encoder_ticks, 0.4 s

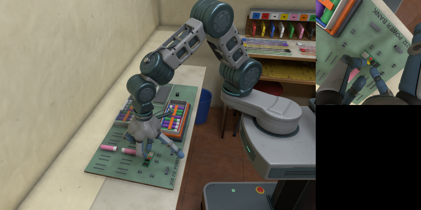R joints 39 -68 28 104 0 48 -43, 532 87 48, 0 0 -100, 31 95 0, 16, tips 0 -18 158, 126 0 136, 0 18 157, -20 0 125. Torso joints 562. Base. Camera 458 687 686, 4 -81 -59, -100 -2 -3
2488,1275,2370,3229,2049,2593,1561,16,0,-18,158,126,0,136,0,18,157,-20,0,125,562,0,0,2048

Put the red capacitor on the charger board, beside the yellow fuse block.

2497,1301,2354,3216,2049,2623,1572,17,0,-18,158,126,0,136,0,17,158,-20,0,125,562,0,0,2048
